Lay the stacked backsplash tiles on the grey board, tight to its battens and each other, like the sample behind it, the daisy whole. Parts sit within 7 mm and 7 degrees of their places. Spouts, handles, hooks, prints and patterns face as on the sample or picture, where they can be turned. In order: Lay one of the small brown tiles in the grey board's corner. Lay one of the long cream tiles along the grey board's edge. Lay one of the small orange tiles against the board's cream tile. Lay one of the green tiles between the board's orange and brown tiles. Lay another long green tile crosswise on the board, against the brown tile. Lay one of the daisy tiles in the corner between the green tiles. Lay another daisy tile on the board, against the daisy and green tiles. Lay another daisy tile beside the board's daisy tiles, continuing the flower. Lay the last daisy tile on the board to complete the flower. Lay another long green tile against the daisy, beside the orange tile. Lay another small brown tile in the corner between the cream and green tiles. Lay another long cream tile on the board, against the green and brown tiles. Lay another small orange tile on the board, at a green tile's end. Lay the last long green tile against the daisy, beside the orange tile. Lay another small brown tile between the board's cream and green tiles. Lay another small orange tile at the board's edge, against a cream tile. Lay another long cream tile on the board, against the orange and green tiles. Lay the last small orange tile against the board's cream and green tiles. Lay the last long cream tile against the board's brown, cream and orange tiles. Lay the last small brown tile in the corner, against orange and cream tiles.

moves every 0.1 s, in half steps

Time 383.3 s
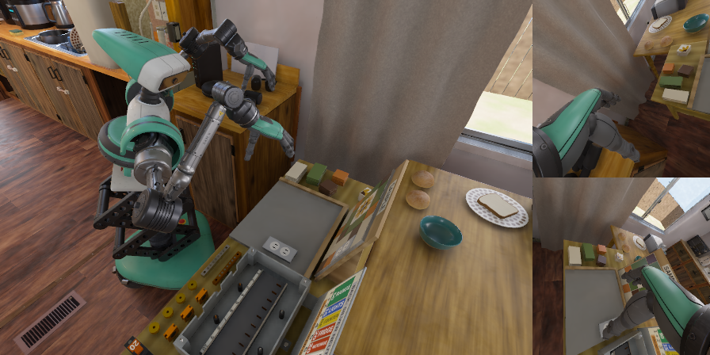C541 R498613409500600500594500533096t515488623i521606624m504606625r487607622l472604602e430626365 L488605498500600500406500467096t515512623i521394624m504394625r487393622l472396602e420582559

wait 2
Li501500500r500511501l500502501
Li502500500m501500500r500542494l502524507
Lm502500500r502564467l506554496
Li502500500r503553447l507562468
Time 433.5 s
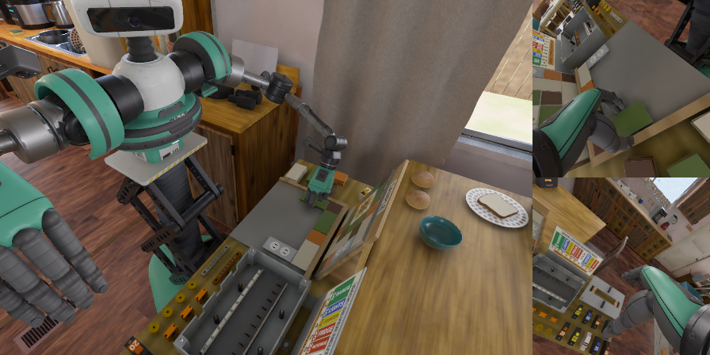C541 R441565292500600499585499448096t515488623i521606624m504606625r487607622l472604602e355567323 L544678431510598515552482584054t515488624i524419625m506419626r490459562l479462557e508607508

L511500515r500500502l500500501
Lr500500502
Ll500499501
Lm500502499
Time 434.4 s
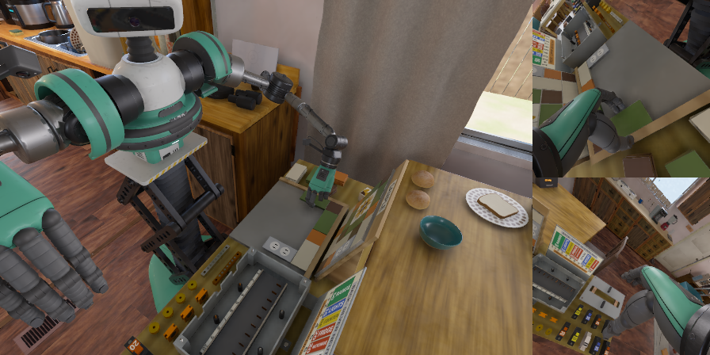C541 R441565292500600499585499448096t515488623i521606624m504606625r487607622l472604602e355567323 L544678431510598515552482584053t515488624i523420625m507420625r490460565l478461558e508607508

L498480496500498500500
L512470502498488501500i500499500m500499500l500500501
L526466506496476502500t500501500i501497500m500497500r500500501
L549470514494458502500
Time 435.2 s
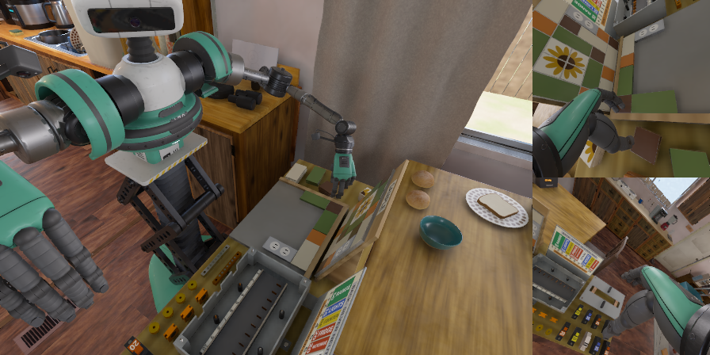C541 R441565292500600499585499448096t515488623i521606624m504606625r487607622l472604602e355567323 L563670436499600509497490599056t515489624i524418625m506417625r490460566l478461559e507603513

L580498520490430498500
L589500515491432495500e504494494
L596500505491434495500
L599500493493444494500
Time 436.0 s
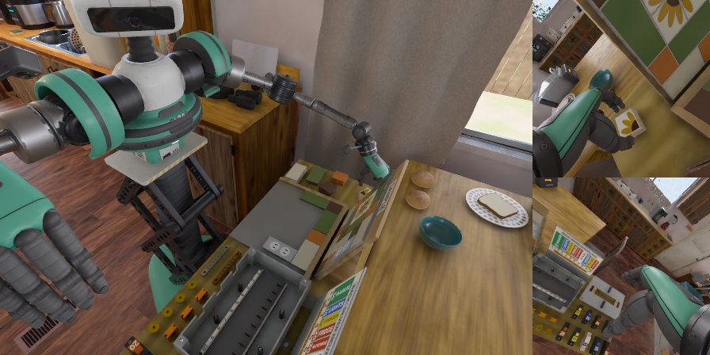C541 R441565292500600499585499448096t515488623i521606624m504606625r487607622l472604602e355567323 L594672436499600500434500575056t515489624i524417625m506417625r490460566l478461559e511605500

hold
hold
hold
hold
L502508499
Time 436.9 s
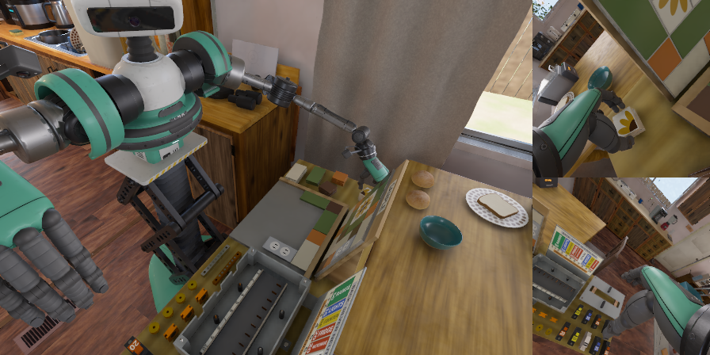C541 R441565292500600499585499448096t515488623i521606624m504606625r487607622l472604602e355567323 L595675436500600500434500575056t515489624i524418625m506417625r490460566l478461559e511607498

L500510500t500495500
Lt500495500i500505500m500505500
Lt500499500i500501500m501500500
Lt501493500i499503500m500502500r500500499l501500499
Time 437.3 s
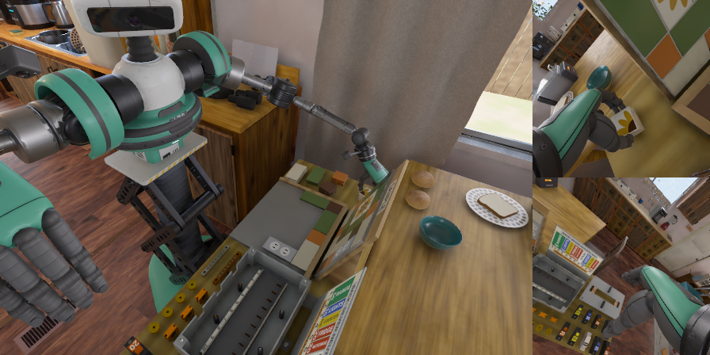C541 R441565292500600499585499448096t515488623i521606624m504606625r487607622l472604602e355567323 L595677436500600500434500575049t515486625i524422626m506421625r490460566l478461559e511607497

Lt501488498i499505499m500504499r500500497l501500497
L498498501t501486498i499506499m500505499
L489490500t501486498i499508499m500507499r500500497
L478482499500498500500t501487498r500500497l500500498
L449480498500494500500l501499498
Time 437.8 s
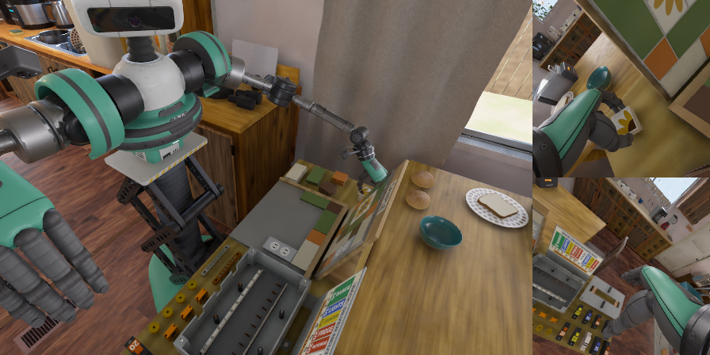C541 R441565292500600499585499448096t515488623i521606624m504606625r487607622l472604602e355567323 L593675436500600500433500575047t515484624i523422625m506422625r490460562l479461556e511606500

L419484497499492498500r500500497l501499498
L398492495499490498500r500500497l500499498
L390496492500488500500e477480568
L388498482501486502500i500507499r500499498l500500498e480484550
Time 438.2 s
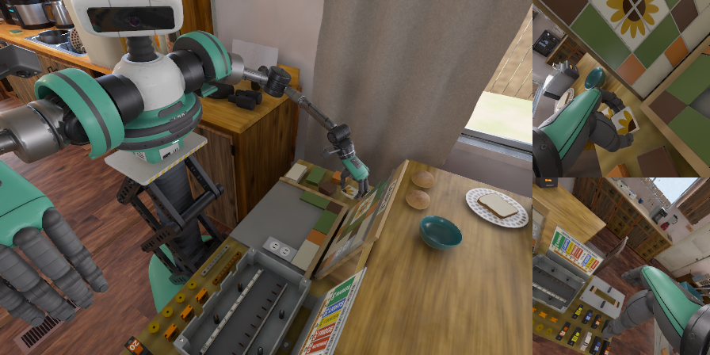C541 R441565292500600499585499448096t515488623i521606624m504606625r487607622l472604602e355567323 L574673435501600500428501570047t515484624i523422625m506422625r491460559l479459553e506603516

L389500473501486502500
L394500460499484503500t500487498r499499499l500499498
L397500452498482501500
L404502447500482500500r499499499
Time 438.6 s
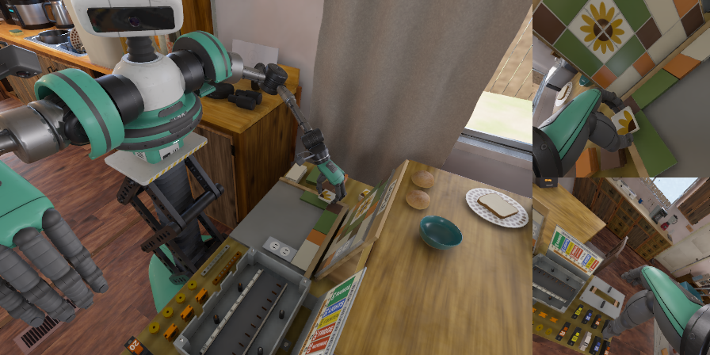C541 R441565292500600499585499448096t515488623i521606624m504606625r487607622l472604602e355567323 L552674427501600500421500561047t515484624i524422625m506422625r490459557l478459551e503604520

L413506448500484500500
L436514462501488502500
L462518477t501487498r500498499
L485512491500498500500
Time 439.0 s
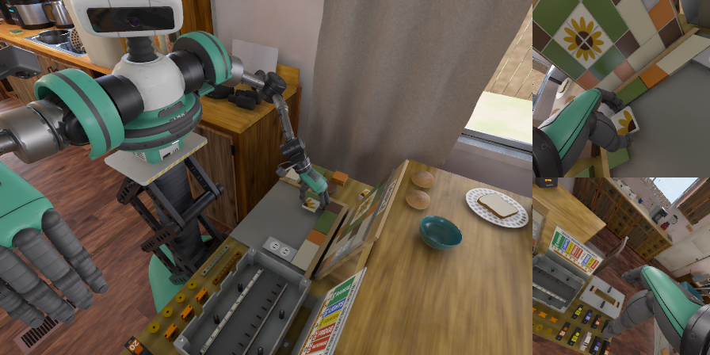C541 R441565292500600499585499448096t515488623i521606624m504606625r487607622l472604602e355567323 L538676419500600500416500554047t515484624i524422625m506422625r490458556l478458551e502611516

L495504498
hold
hold
hold
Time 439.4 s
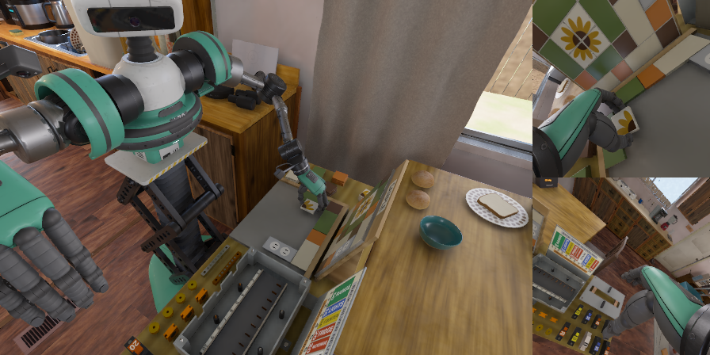C541 R441565292500600499585499448096t515488623i521606624m504606625r487607622l472604602e355567323 L537677419500600500416500554047t515484624i524422625m506422625r490457556l478458551e502611515

L500504500499498503500
L500510500497496503500
L500514500
L500514500t501490499i500505500m500505499
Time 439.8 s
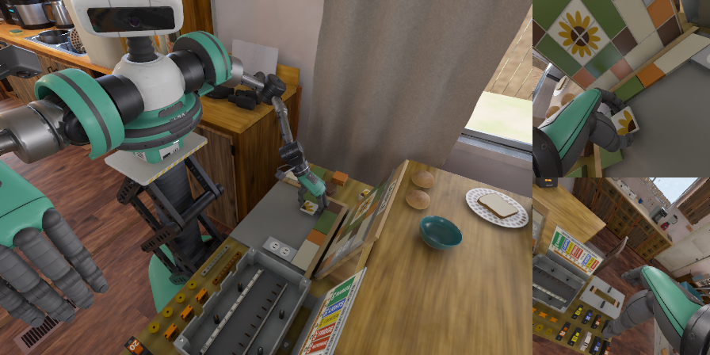C541 R441565292500600499585499448096t515488623i521606624m504606625r487607622l472604602e355567323 L537679419499600499415500552047t515484624i524422625m506422625r490457556l478458551e501612515

L501512502t500497500i500502500m500502500
L502508504t500501500i500499500m500499500
Lt500501500i500499500
L502500504t500501500i500498500m500498500
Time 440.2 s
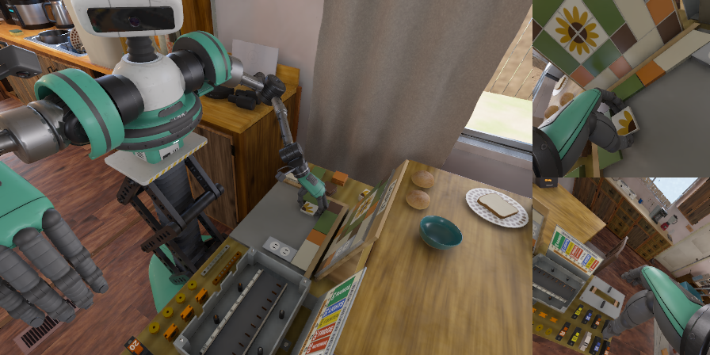C541 R441565292500600499585499448096t515488623i521606624m504606625r487607622l472604602e355567323 L537680419499600499415500552050t515486624i524421625m506421625r490457556l478458551e501612515

Lt500502500i500498500m500498500
L501498502499500498500m500498500
L496494502495500489500t500501500m500498500
L495490504491502478500m500499500r500501502l500501501e491496521
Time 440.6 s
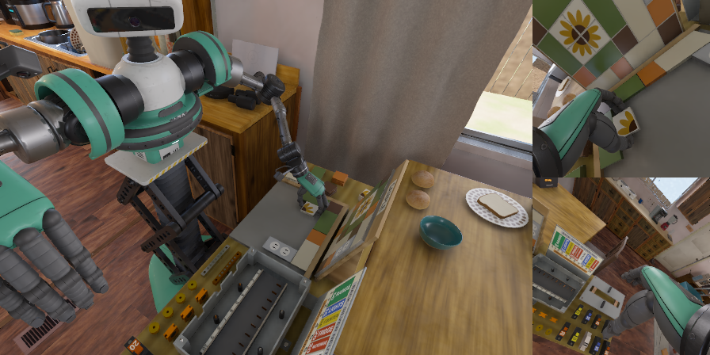C541 R441565292500600499585499448096t515488623i521606624m504606625r487607622l472604602e355567323 L537680419504600497415505552054t515487624i524419625m506419625r490457556l478458551e501612516

L499490503488502477500r500500504l500502505e491496519
L504494498490502481500r500501504l500501504
L515496489493500490500r500503504l500501503
L524500485r500503504l500500502
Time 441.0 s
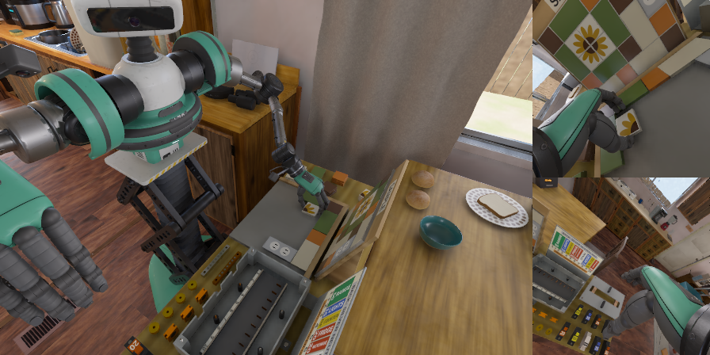C541 R441565292500600499585499448096t515488623i521606624m504606625r487607622l472604602e355567323 L540678418515598491417518552054t514488624i524419625m506418625r490459561l478460555e499612518

L524498485r500501504
L516500491r500499503l501500502
Lr500500502
Ll501500502
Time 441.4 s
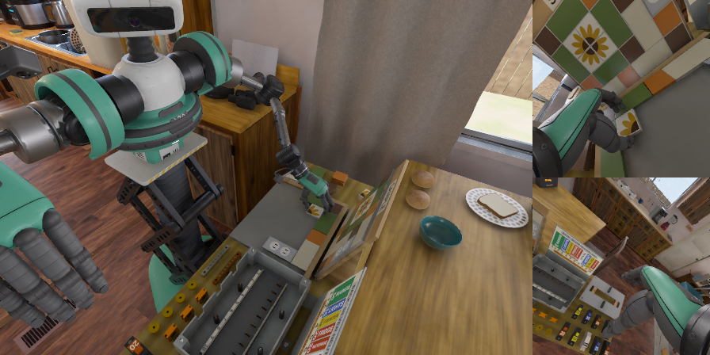C541 R441565292500600499585499448096t515488623i521606624m504606625r487607622l472604602e355567323 L542678417515598491417518552054t515488624i524419625m506418625r490460565l479460557e500613516

Lr500500501
hold
Ll500501501
L494498502
L488496507
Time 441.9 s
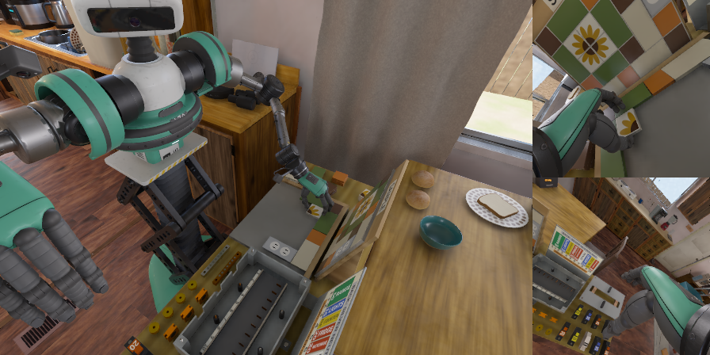C541 R441565292500600499585499448096t515488623i521606624m504606625r487607622l472604602e355567323 L542678417515598491417518552054t515488624i524419625m506418625r490460565l478461559e500613516

L490488507
L496480506r500500501
L511474511501502502500
L529474522502506504500t500502500i499498500m500499500
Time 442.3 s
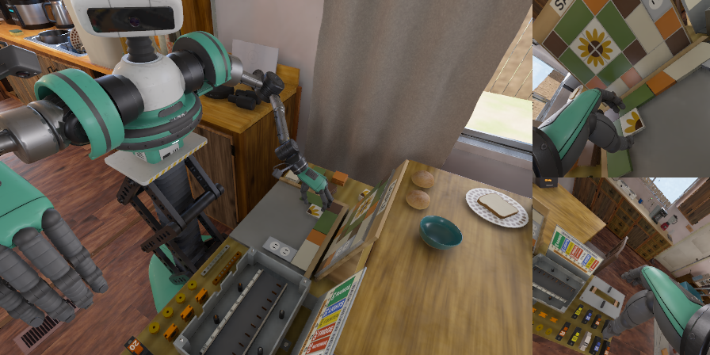C541 R441565292500600499585499448096t515488623i521606624m504606625r487607622l472604602e355567323 L542674419514599491417517553054t515488624i524419625m506418625r490460566l478461559e500611519

L553480538504510505500
L569490551506512508500
L582496555507514510500
L587498552506514508500
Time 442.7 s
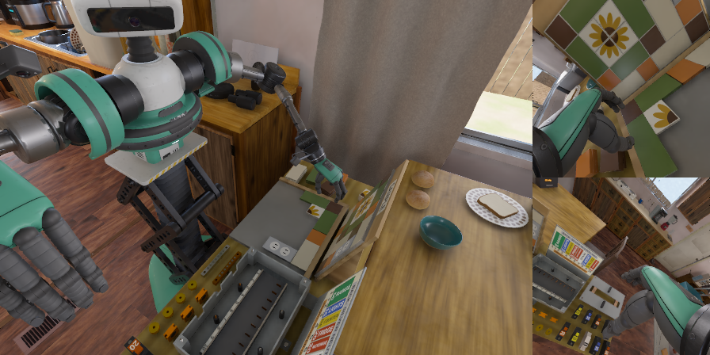C541 R441565292500600499585499448096t515488623i521606624m504606625r487607622l472604602e355567323 L556672429508599494422510561057t514489624i523418625m506418625r490460566l478461559e501603523

L594498543506514508500
L600498532505512507500
L603498517505510507500
L602500509505510507500e533502440
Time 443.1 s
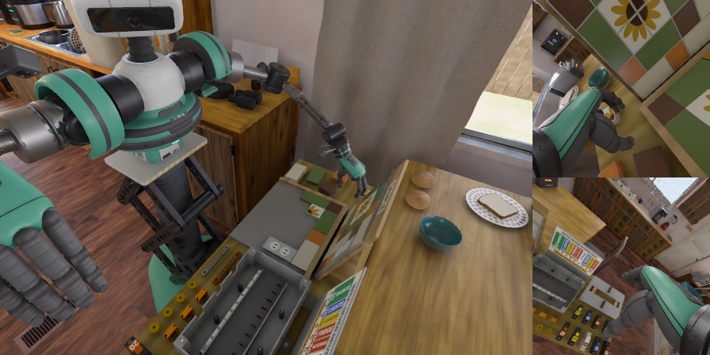C541 R441565292500600499585499447096t515488623i521606624m504606625r487607622l472604602e355567323 L577672435502600497426504568057t514489624i523418625m506418625r490460566l478461559e505601518

L598502502504510505500
L591504500505508502500
L565508501505506502500
L540508503503504501500
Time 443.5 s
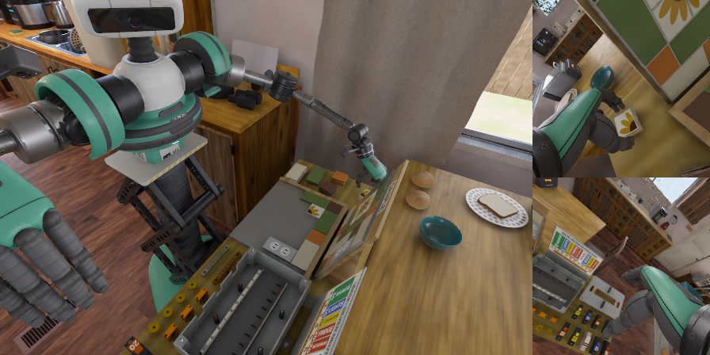C541 R441565292500600499585499447096t515488623i521606624m504606625r487607622l472604602e355567323 L594673436500600500430500572057t514489624i523418625m506418625r490460566l478461559e512603503

L518506501
L505504502
hold
hold
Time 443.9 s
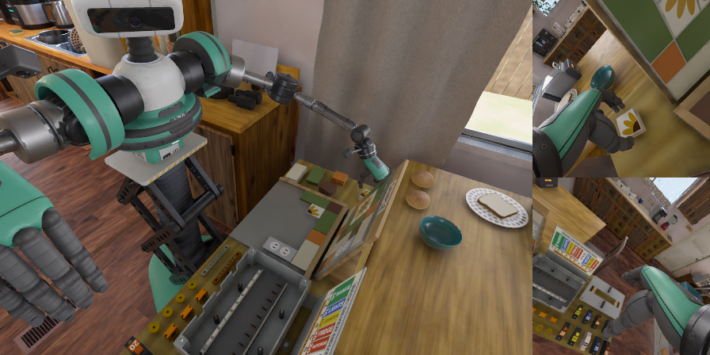C541 R441565292500600499585499448096t515488623i521606624m504606625r487607622l472604602e355567323 L595674436500600500430500572057t514489624i523418625m506418625r490460566l478461559e512604500

hold
L500508500
L501518502
L501524502
L500524500t501497500i500503500m500503500
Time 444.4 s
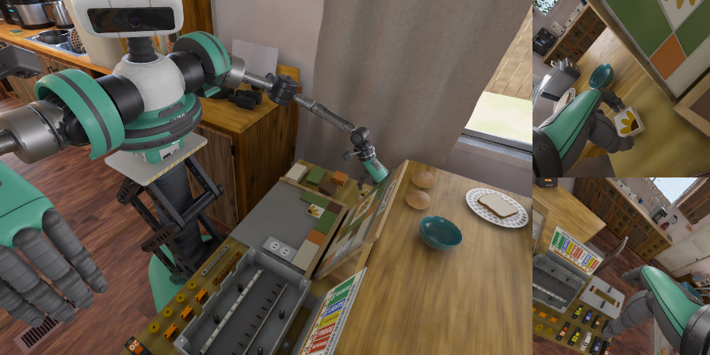C541 R441565292500600499585499448096t515488623i521606624m504606625r487607622l472604602e355567323 L595677436500600500430500572057t514489624i523418625m506418625r490460566l478461559e512605498

L500516500t501495500i500505500m500505500
L500508500m500505500
Lt500495500i500505500m500505500
Lt500501500i500505500m500501500
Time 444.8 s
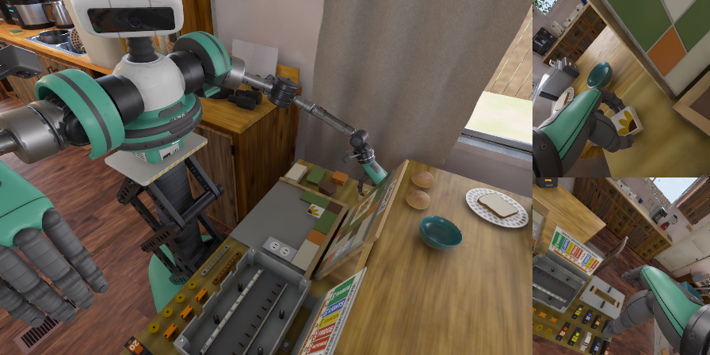C541 R441565292500600499585499448096t515488623i521606624m504606625r487607622l472604602e355567323 L595679436500600500430500572049t515486624i523422626m506422625r490460566l478461559e512606497

Lt500496500i500502500m500502500r500500499
Lt501490499i500503499m500504499r500500497l501499498
L498500501t501485498i500504499m500505498
L494488502r500500497l501499497
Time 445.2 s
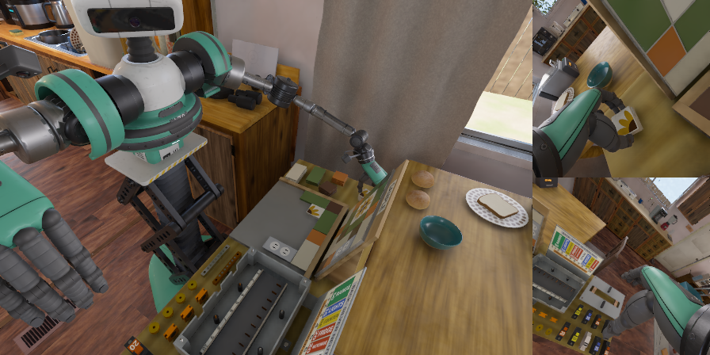C541 R441565292500600499585499448096t515488623i521606624m504606625r487607622l472604602e355567323 L595679436500600500430500572048t515485624i524423625m507423625r490460564l479461558e512606497

L486476504500502500500t501486498i499507499m500507498r500500497
L459470506500510500500r500500497l500500498
L429474511500520500500r500500497l500500498
L408484513500526500500r500500497l500500498
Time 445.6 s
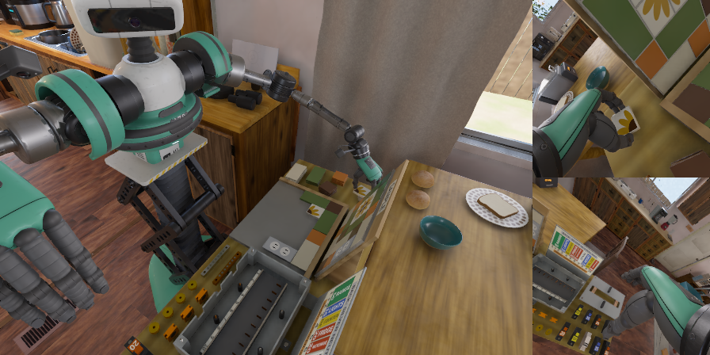C541 R441565292500600499585500448096t515488623i521606624m504606625r487607622l472604602e355567323 L587675437500600500435500576047t515484624i523422625m507423625r490460561l479460555e510604508

L398492511498530501500
L394498497499538503500r500499497l500499498e478478557
L396498479501546502500
L404498454501556502500
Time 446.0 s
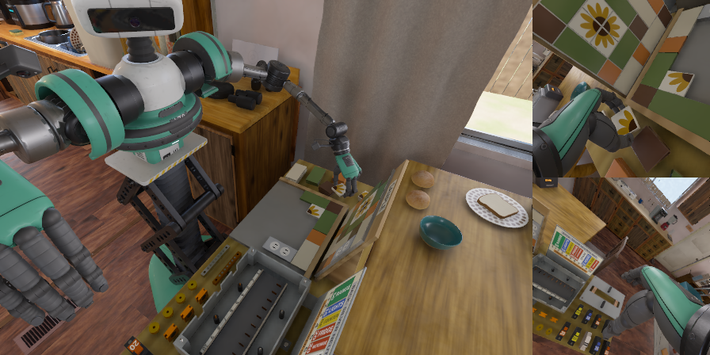C541 R441565292500600499585499448096t515488623i521606624m504606625r487607622l472604602e355567323 L566674437501600500457500590047t515484624i523422625m507423625r490459558l478459553e505600520

L413500437499562503500r500499498l500499498
L420500423499566503500
L425500419499568503500
L427498416499568503500t500487498m499507499r499498499
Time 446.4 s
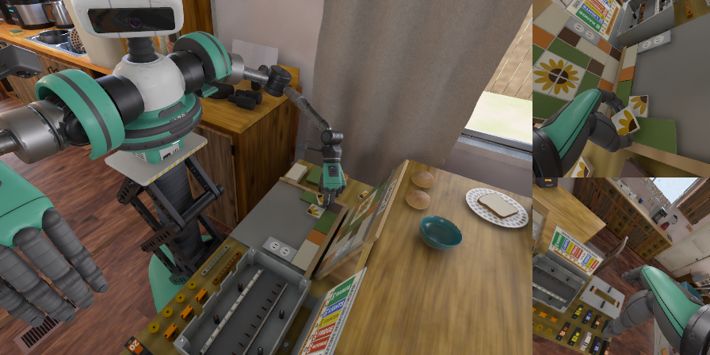C541 R441565292500600499585499447096t515488623i521606624m504606625r487607622l472604602e355567323 L549674422500600500502500600047t515484624i523423625m507423625r490458556l478458551e507604513

L429500419500566500500
L433502424500560500500e516518426
L440508434500554500500e513514429
L458510453498538501500
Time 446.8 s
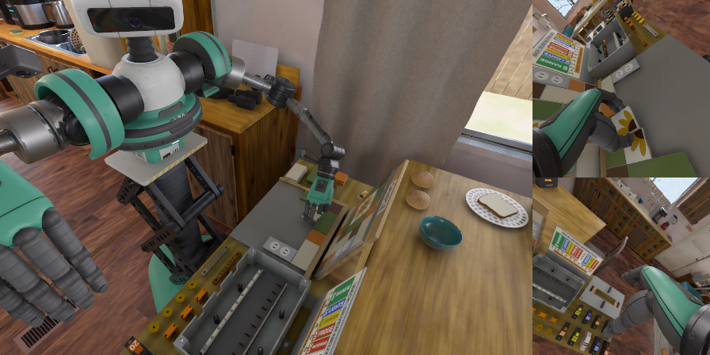C541 R441565292500600499585499448096t515488623i521606624m504606625r487607622l472604602e355567323 L535674406501600500544500590047t515484624i523423625m506423625r490457556l478458551e510608498

L474514474501522502500
L489506489501510502500
hold
hold
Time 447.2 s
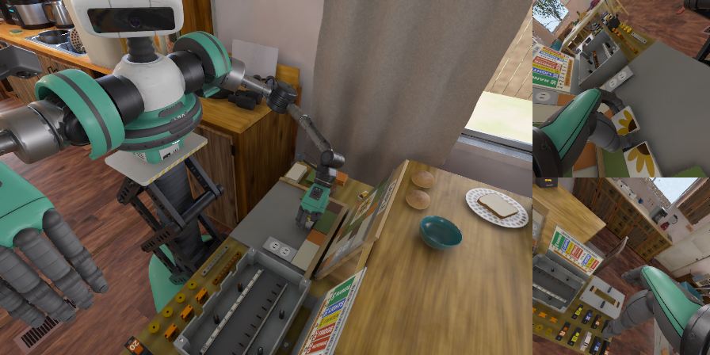C541 R441565292500600499585499448096t515488623i521606624m504606625r487607622l472604602e355567323 L532676403500600500554500584047t515484624i523423625m506423625r490457556l478458551e511610494

hold
L500500500
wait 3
L500504500
L501510497
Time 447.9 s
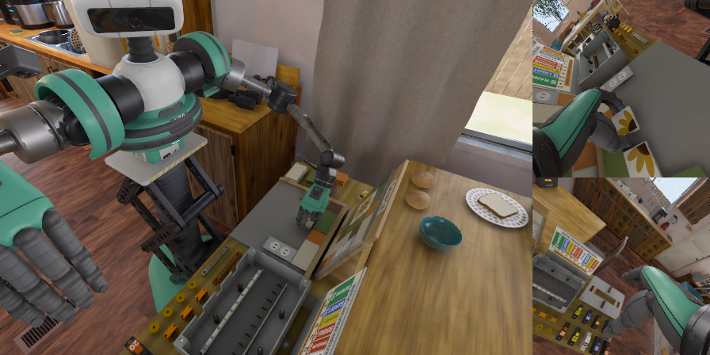C541 R441565292500600499585499448096t515488623i521606624m504606625r487607622l472604602e355567323 L532677403500600500554500584047t515484624i523423625m506423625r490457556l478458551e511610493

L501516497
L501516497t500490499i500506500m500505499
L503512497t500497500i500502500m500502500
L505506496t500501500i500499500m500499500
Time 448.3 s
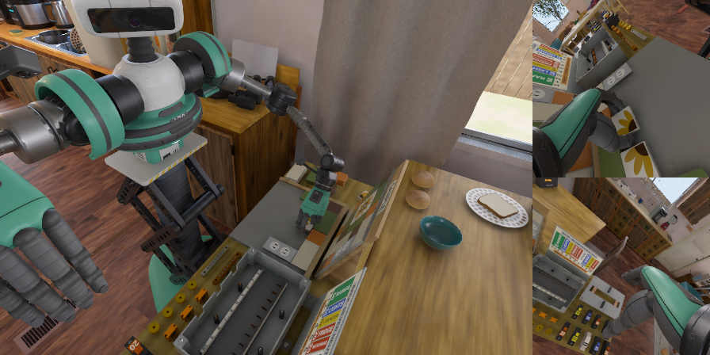C541 R441565292500600499585499448096t515488623i521606624m504606625r487607622l472604602e355567323 L532680402500600500554500584048t515485624i523422625m506422625r490457556l478458551e510611492

Lt500501500i500498500
Lt500501500i500498500m500498500
Lt500501500i500498500m500498500
L500498500502500499500t500501500m500498500
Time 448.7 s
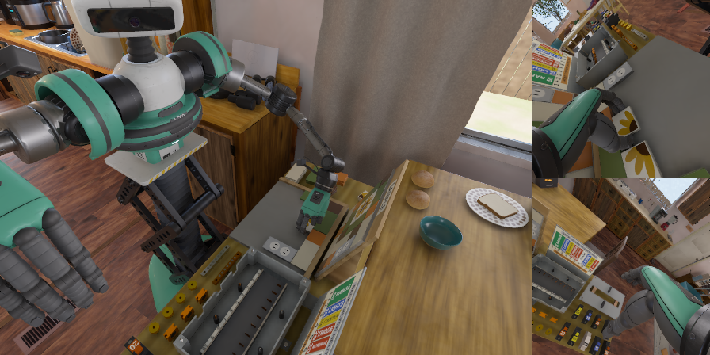C541 R441565292500600499585499448096t515488623i521606624m504606625r487607622l472604602e355567323 L533680402500600500554500584051t515487624i523420625m506421625r490457556l478458551e510612491

L500494500510500493500m500498500
L500490500520498485500m500498500r500501501l500501501
L501490502522498484500m500499500r500501502
L505492507517500489500r500502506l501502505
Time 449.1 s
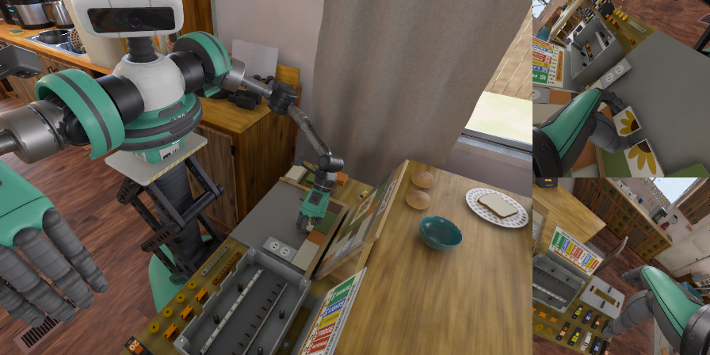C541 R441565292500600499585499447096t515488623i521606624m504606625r487607622l472604602e355567323 L533679402507599511552487584054t515487624i523419625m506419625r490458556l478459551e512609490

L511496515508500494500
L516498523504500498500r500501504
L515500524r500500502l500500502
L509500516
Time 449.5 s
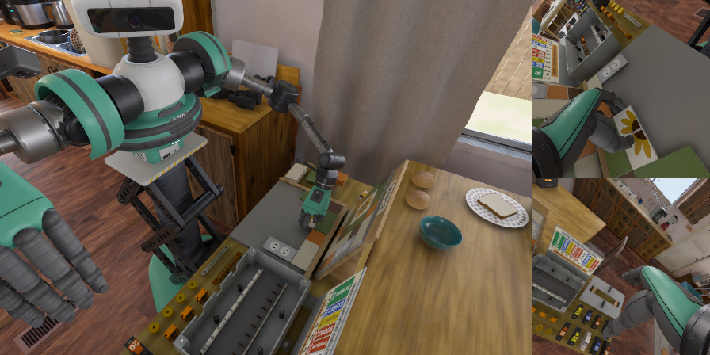C541 R441565292500600499585499448096t515488623i521606624m504606625r487607622l472604602e355567323 L536678406510598515552482583054t515488624i523419625m506418625r490459562l478461556e512608491

L505500507
Lm500502500
Li500503500
Lm500503500
Li500504500
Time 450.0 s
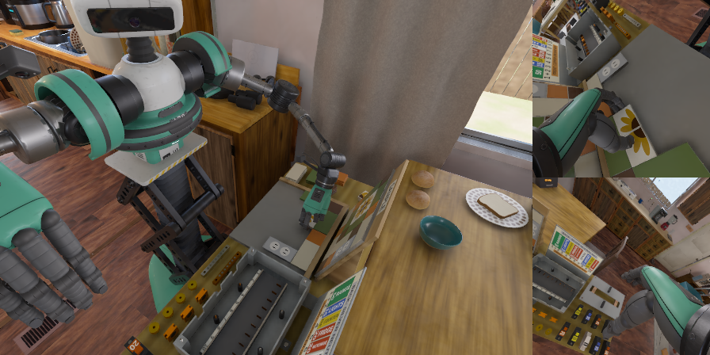C541 R441565292500600499585499447096t515488623i521606624m504606625r487607622l472604602e355567323 L536678406509598515552482583056t515488624i524417625m506417626r490459562l478460557e512608491

L497500497m500504500
L494498492
L494490492i500504500m500504499
L499480498500498500500i500501500m500501500
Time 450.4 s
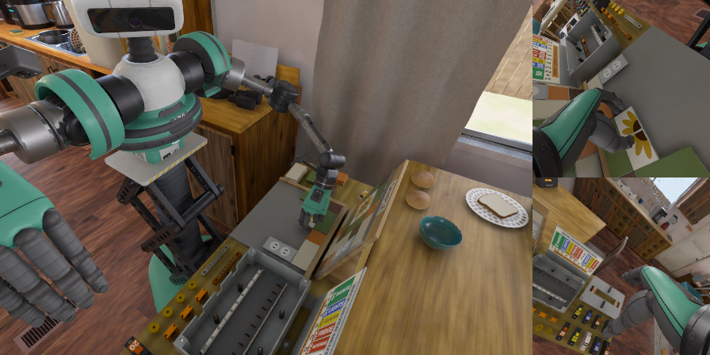C541 R441565292500600499585499448096t515488623i521606624m504606625r487607622l472604602e355567323 L535677405510598515552482584052t515488624i524421625m506421625r490459562l478460557e512608491

L512478512498488501500i500499500m500499500r500501501l501500501
L528482530496476502500t500502500i500496500m500496500r500500502l501500502
L546490548494460502500r500500502e497484554
L561494563493446503500r500500502l500500502e492482564
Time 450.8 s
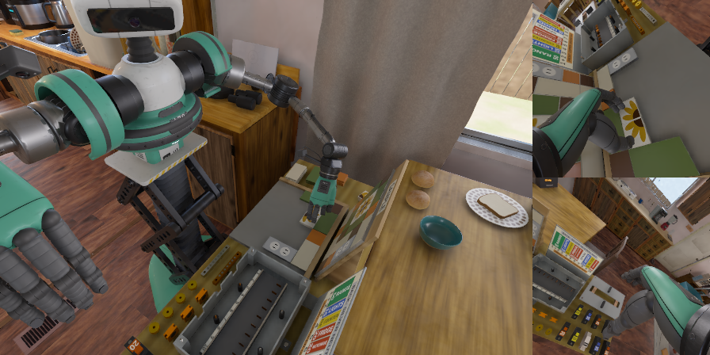C541 R441565292500600499585499448096t515488623i521606624m504606625r487607622l472604602e355567323 L542674412505599514533485593056t515489624i524418625m506418625r490459564l479461558e512606497

L572496574492438501500e487482571
L575498579492434501500e482484571
L575500581491434499500r500501501e480482565
L577500580490434498500e481482558
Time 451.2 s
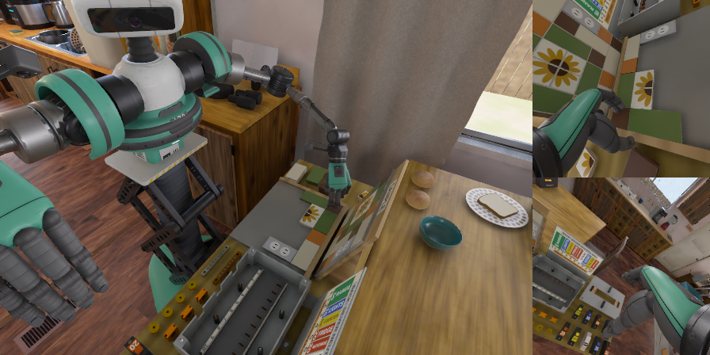C541 R441565292500600499585499448096t515488623i521606624m504606625r487607622l472604602e355567323 L557674428499600508487492599057t515489624i524417625m506417625r490460566l478461559e509602511

L582498576490434498500e483482546
L585500568492436497500
L595500545493444494500
L601502518496456495500
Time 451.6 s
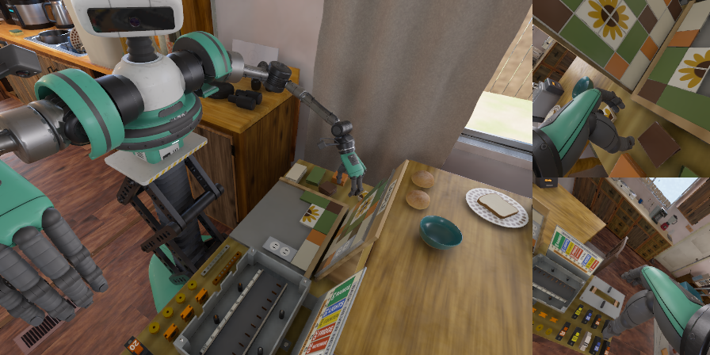C541 R441565292500600499585499447096t515488623i521606624m504606625r487607622l472604602e355567323 L576674440499600502447498585057t515490624i524417625m506417625r490460566l478461559e507600517

L602502489497470497500
L596504475498480496500
L570512475499488498500
L541516483499494498500
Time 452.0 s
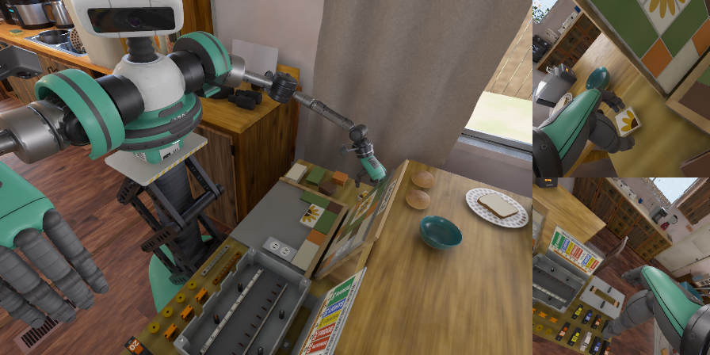C541 R441565292500600499585499448096t515488623i521606624m504606625r487607622l472604602e355567323 L593675437499600500436499576057t515490624i524417625m506417625r490460566l478461559e511604502

L518510490501498497500
L505502496
hold
hold
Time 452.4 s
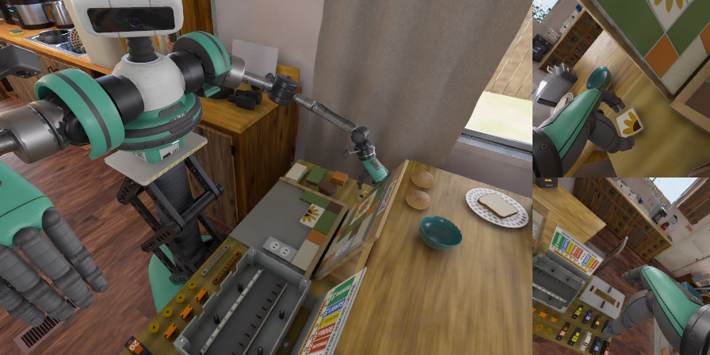C541 R441565292500600499585499448096t515488623i521606624m504606625r487607622l472604602e355567323 L595676436500600500435500576057t515490624i524417625m506417625r490460566l478461559e512605498

hold
L499508498
L499516498
L499524498
L500524500t500497500i500503500m500503500
